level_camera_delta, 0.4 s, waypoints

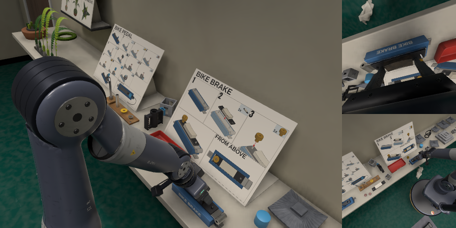R 123 642 523, 41 85 33, -63 0 78, 81. Base. Camera 702, 4 57 82, 100 -6 0

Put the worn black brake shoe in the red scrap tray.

R501502500500499500478 B500500500
